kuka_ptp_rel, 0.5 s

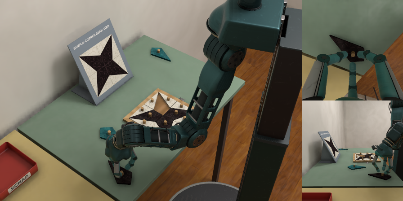R joints -48 11 114 -39 -105 -127, 367 221 46, -1 0 -100, -93 38 0, 30, tips 0 -24 152, 20 12 153, -20 12 153. Torso joints 652. Base. Camera -24 1076 1290, 22 -68 -69, -95 -30 0

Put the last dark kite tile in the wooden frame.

PTP_REL {A1 -0.38, A2 -1.23, A3 -2.13, A4 0.20, A5 2.82, A6 2.48}
GRIP(12.0)
SET_thumb({thumb_x 0.0, thumb_y 10.9, thumb_z 0.0})
SET_index({index_x -10.2, index_y -6.3, index_z -0.1})
SET_middle({middle_x 10.2, middle_y -6.3, middle_z -0.1})
